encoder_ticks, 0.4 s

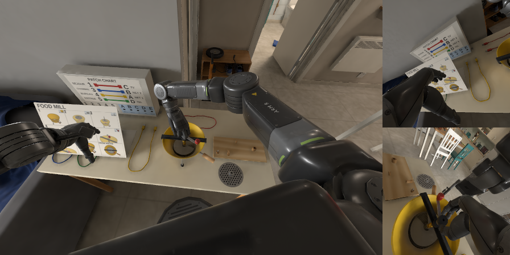R joints 78 8 -103 57 109 -102 -146, 431 -80 902, 0 0 -100, -97 -26 0, 21, tips 14 28 124, 24 65 126, 7 63 125, -10 40 63, -21 39 57. L joints 77 72 -86 136 47 -72 70, 385 254 1028, 0 0 -100, -100 0 0, 96, tips 15 12 123, 21 -106 124, 4 -106 125, -13 -107 122, -28 -104 102. Torso joints 385. Base. Head -16 54. Camera 62 -17 1467, 56 -16 -81, -27 -96 0
2940,2136,872,2692,3290,888,391,21,14,28,124,24,65,126,7,63,125,-10,40,63,-21,39,57,2926,2870,1075,3591,2584,1227,2844,96,15,12,123,21,-106,124,4,-106,125,-13,-107,122,-28,-104,102,385,0,0,2048,1870,2666

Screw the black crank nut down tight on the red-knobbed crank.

2913,2224,918,2727,3379,1016,657,4,17,48,118,22,53,122,6,56,121,-10,41,58,-21,40,53,2925,2868,1074,3589,2584,1226,2845,96,15,12,123,21,-106,124,4,-106,125,-13,-107,122,-28,-104,102,385,0,0,2048,1870,2665
